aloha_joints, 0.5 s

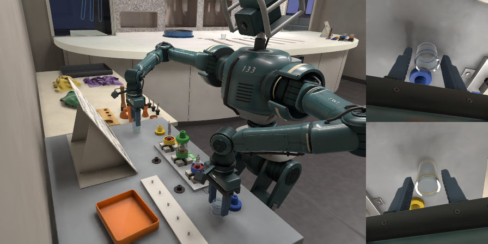R joints 102 69 -112 114 -90 79 -138, 402 -327 60, 0 -1 -100, 2 -100 1, 49. L joints 103 64 -121 124 -96 72 60, 359 267 28, 0 0 -100, 0 -100 0, 50. Torso joints 393. Base. Camera 741 735 548, -44 -80 -41, -88 47 3
[1.806, 1.122, -2.106, 2.169, -1.667, 1.251, 1.039, 0.46, 1.786, 1.212, -1.957, 1.983, -1.578, 1.378, -2.402, 0.45, 0.393, 0.000, 0.000, 0.000]

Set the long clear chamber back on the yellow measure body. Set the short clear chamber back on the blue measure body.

[1.806, 1.122, -2.106, 2.169, -1.667, 1.251, 1.039, 0.07, 1.785, 1.213, -1.957, 1.984, -1.579, 1.378, -2.402, 0.08, 0.393, 0.000, 0.000, 0.000]
